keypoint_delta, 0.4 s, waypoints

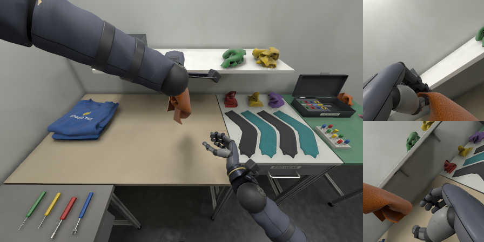R 109 420 345, -76 10 64, 64 0 76, 40, tips 15 20 124, 21 74 126, 4 75 125, -13 74 122, -28 77 109. L -14 223 492, -3 76 65, 3 65 -76, 0, tips 12 -37 124, 22 -52 126, 2 -54 127, -13 -47 121, -28 -49 110. Base. Head 0 43. Camera 656, 0 68 73, 100 0 0

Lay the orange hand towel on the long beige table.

R375491561530499550558499533t500500500i500500500m500500500r500500500l500500500 L499500500500497503500503497t508464482i496522490m502513493r500500500 B500500500 E501500
